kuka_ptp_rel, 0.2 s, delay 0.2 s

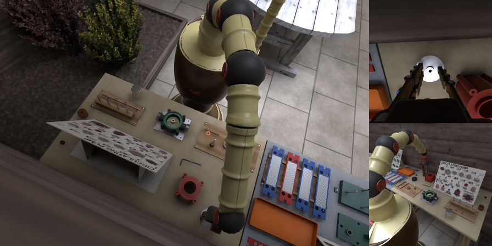R joints -22 57 18 52 0 53 22, 750 295 825, 0 0 -100, 0 -100 0, 42. Torso joints 256. Base. Camera 827 124 1756, -41 -9 -91, -39 92 8

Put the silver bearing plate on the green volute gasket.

GRIP(12.3)
